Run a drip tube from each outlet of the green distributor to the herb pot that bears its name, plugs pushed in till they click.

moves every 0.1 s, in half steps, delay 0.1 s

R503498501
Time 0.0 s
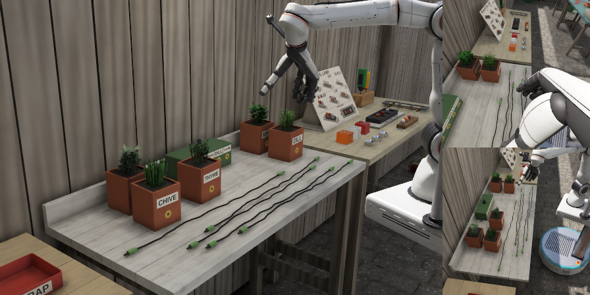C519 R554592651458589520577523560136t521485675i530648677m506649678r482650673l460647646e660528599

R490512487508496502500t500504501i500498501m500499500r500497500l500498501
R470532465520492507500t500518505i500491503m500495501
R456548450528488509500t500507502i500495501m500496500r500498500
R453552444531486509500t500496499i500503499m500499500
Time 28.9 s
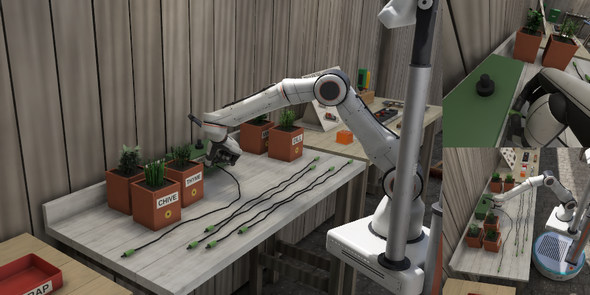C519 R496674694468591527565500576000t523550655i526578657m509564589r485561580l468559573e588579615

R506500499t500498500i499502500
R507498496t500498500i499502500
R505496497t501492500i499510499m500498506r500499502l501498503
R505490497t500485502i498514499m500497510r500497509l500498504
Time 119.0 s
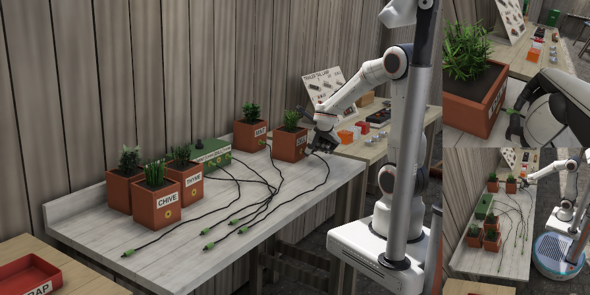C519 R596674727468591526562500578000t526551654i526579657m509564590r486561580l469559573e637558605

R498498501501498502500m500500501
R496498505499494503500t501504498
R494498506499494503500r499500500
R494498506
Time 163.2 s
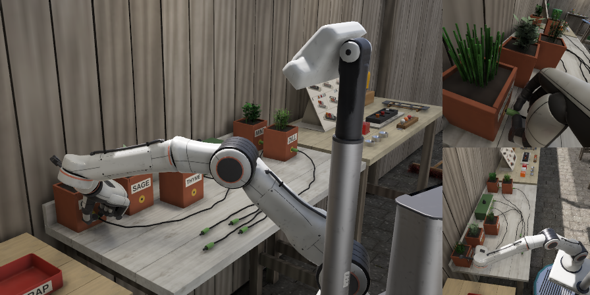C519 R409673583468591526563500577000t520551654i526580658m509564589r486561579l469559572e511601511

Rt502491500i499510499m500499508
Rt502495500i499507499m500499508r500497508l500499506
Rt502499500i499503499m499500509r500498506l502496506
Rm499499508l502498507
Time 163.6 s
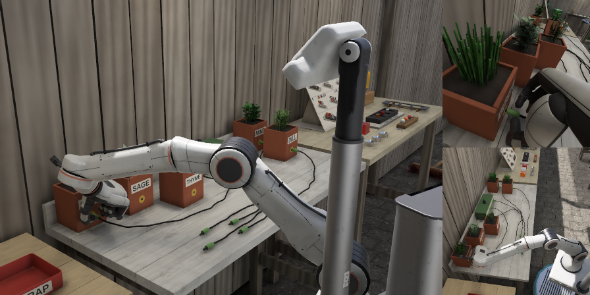C519 R409674583469591526563500577013t523542654i525590657m509563596r486559583l468558575e511601511

Rt501501500m500500503r500500503l501499506
Ri500499500m500500503r500500503
Rm500500503r500500503
Rr500500503l501500501
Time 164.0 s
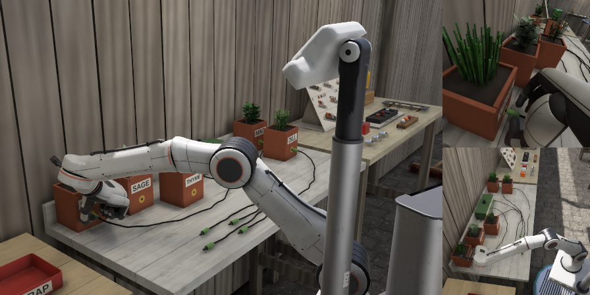C519 R409673583469591526563500577012t524544654i524591657m509562602r486558589l469555583e511601511

R503500501505500504500r500500503l501500501
R505504501507500508500
R504504500504500507500r500499502
hold
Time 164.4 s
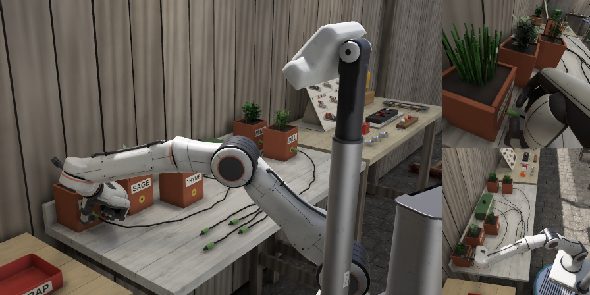C519 R409674583466590528563500577011t524544654i525590657m509562605r486558593l470555585e512600510

hold
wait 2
Rt501504500i501495500
hold
Rt500504500i500495500
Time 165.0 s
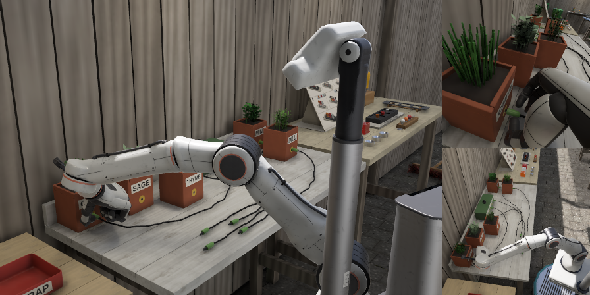C519 R409674583465589529563500577010t524544654i525589657m509562605r486557594l470555585e513599510

Ri500495500
Rt500502500i501494500
Rt500498500i501494499
Ri501494499
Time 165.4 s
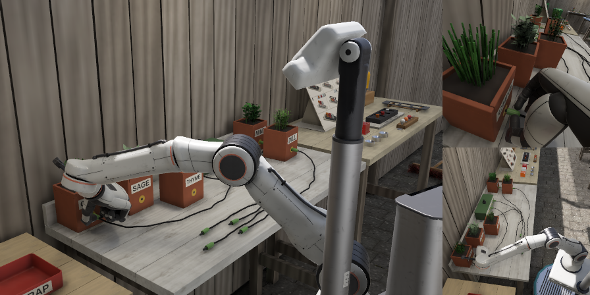C519 R409674583465589529563500577003t524548655i526583657m509562605r486557594l470555585e513599510

Ri500495500
Rt500506498i500496498r500500499l500500499
Rt502517493i503488492m500500496r500501496l500501497
Rt503525488i505479485r500500496l501500496
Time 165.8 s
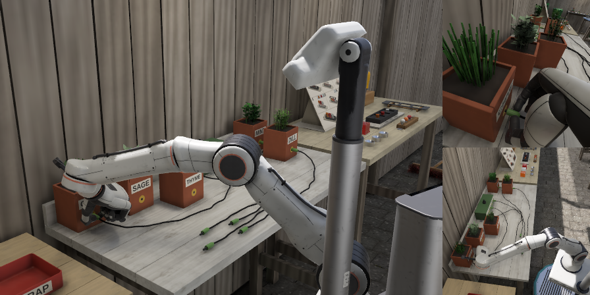C519 R409674583465589529563500577002t524547654i526578657m509562605r486557594l470555584e513599510

Rt503525487i504477484m500500495r500500496l501501496
R503496501t503526487i504475484m500500495r500500496l501501496
Rr500500496
Rt504526486m500500496r500501496l500501497
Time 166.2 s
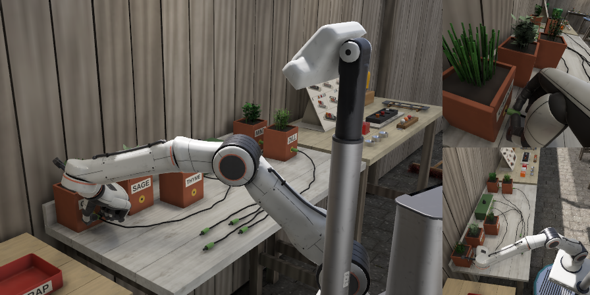C519 R409674583465589529563500577000t524550654i527577656m509562599r486557588l470557579e513599510

Rm500500496r500501496l500501497
hold
Rm500500496r499501496l500501497
hold
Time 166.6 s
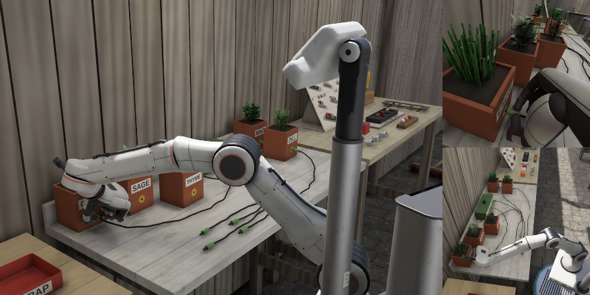C519 R409674583465589529563500577000t524550654i527577656m509562594r486558583l470558575e513599510

Rm500501497r500502498l500501498
hold
R499496503500502500500m500502498r500502499
R492494507500506500500
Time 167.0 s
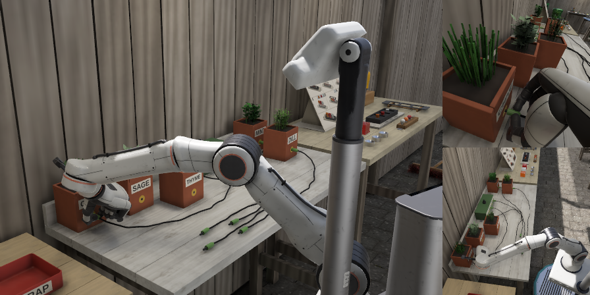C519 R409674583465589529563500577000t524550654i527577656m509563590r486560580l469559573e513599510

R490494511501506502500
R488496512501504502500
R488496512505502504500
R490500511508502509500
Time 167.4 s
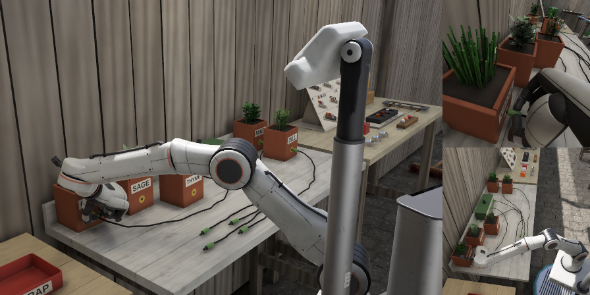C519 R409674584466589530567500575000t521551654i526577657m509564589r486560580l469559573e511602511

R493500511506496506500
R492496514498488497500
R490492515491490489500
R488490512489502486500
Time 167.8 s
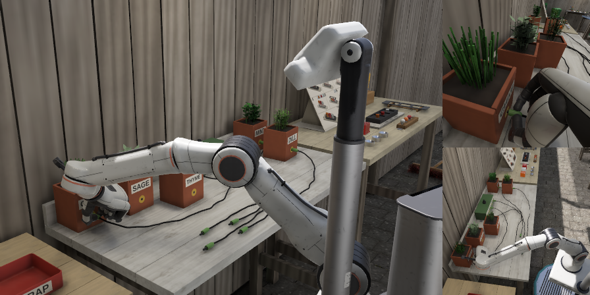C519 R408674584464588530564500577000t520551654i526577657m509564589r486560580l469559573e512600510

R486492508493514492500
R488498507502518503500
R489500509508508509500
R491498512506494506500
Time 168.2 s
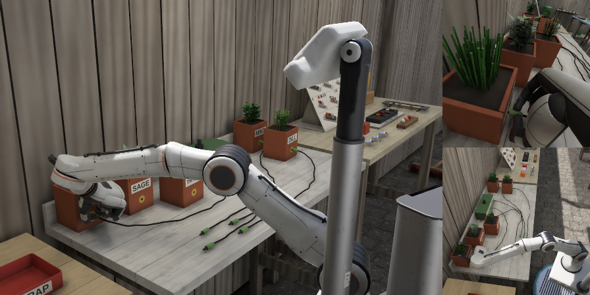C519 R408674584469590531571500571000t519551653i526578657m509564589r486560580l469559573e507606512

R494496513503488501500
R498498508499490498500
R504498502500494500500
R506498499500494500500
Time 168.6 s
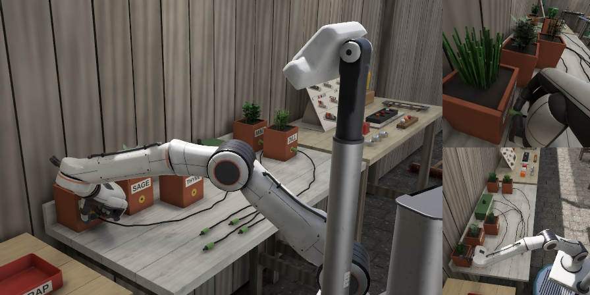C519 R407674585466589530566500575000t520551654i526577657m509564589r486561580l469559573e510603511

R506498499500494500500
hold
hold
R501496502500504500500
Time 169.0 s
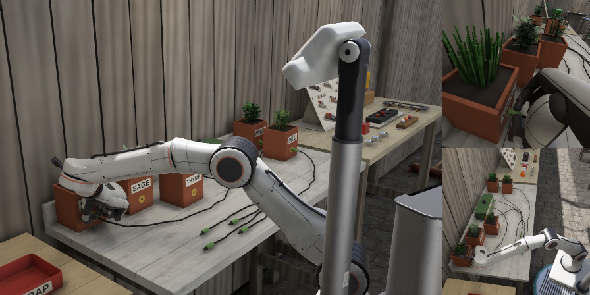C519 R408674584465589529564500577000t521551654i527577657m509564589r486561580l469559573e511601511

R498496504500508500500
R497496507
R493496509
R490496511
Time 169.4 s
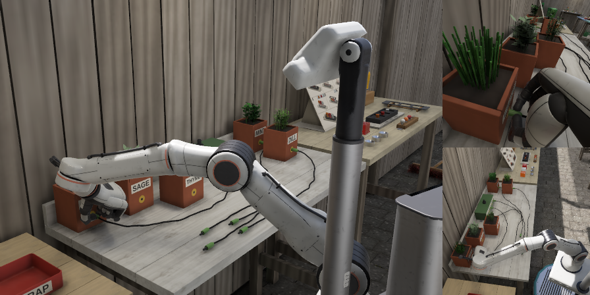C519 R408674584467589530567500574000t520551654i526577657m509564589r486561580l469559573e509603511

R489496513
hold
hold
R499496505501496502500
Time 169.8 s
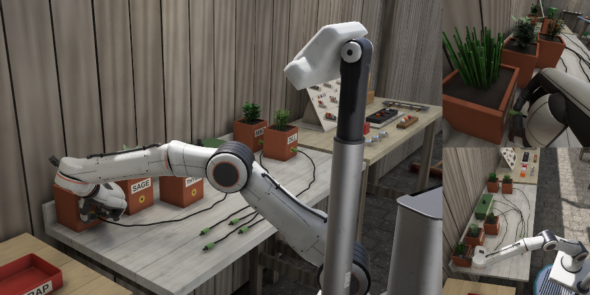C519 R407674585466589530567500574000t520551653i526577657m509564589r486561580l469559573e509604511

R503498501500492500500
R503498501
hold
hold
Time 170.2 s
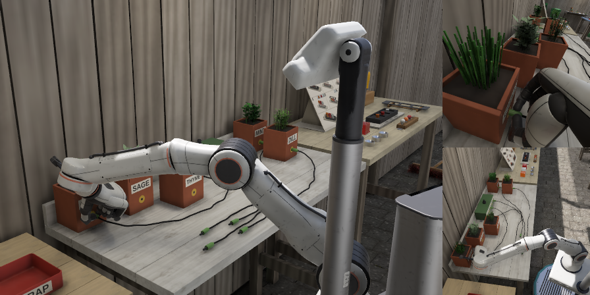C519 R407674585466589529565500576000t521551654i526577657m509564589r486561580l469559573e510602511

Rt504514494i503487492
R499498503t499500500i500499500
R499496503t499499500i499501500
R501498502t500498500i498501500
R504498500t501498500i499502500
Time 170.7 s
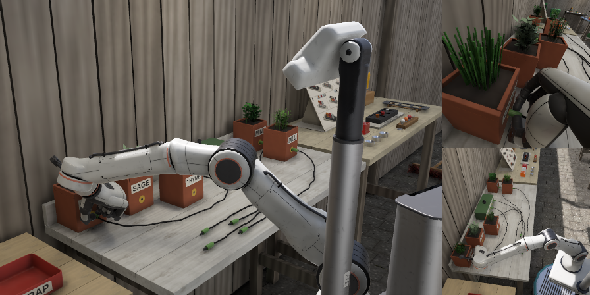C519 R407674585466589529565500576001t520549654i527578657m509564589r486561580l469559573e510602511

R506498499t501498500i500503500
R505494497t502492500i499512499m500498506r500499502l501498503
R505490497t503485500i498515499m500497510r500497509l501497505
R509474495t502486502i498514500m500497511l501497508
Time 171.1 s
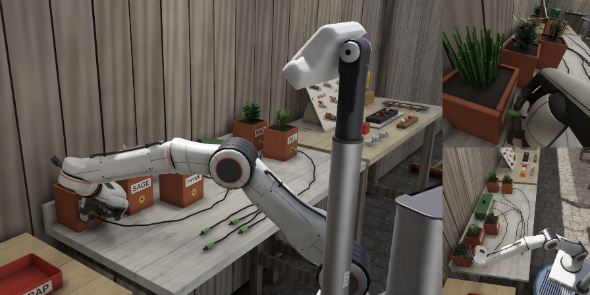C519 R408674585466589529564500577007t521545654i526584657m509564590r486560581l469559573e511601511

R515462493501498502500t501495500m500500509r500499504
R534452491501490502500t500501500m500501506r500500503l500500505
R553452491500480500500r500500503l500500503
R568462497500470500500t501502500m500500502l500500503
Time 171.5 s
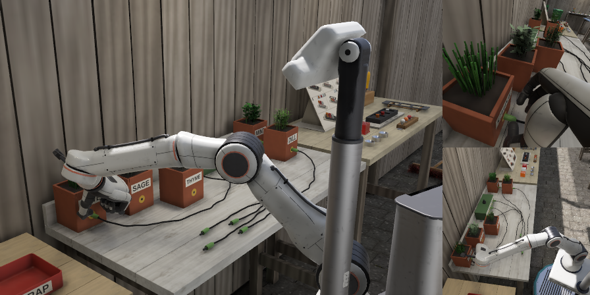C519 R411667583464589528562500579024t523534655i524597657m509562603r486558589l470556582e516596509

R572478503500464500500r500500503
R573490505500462500500l501500501
R572494503499464498500
R573496505499462498500
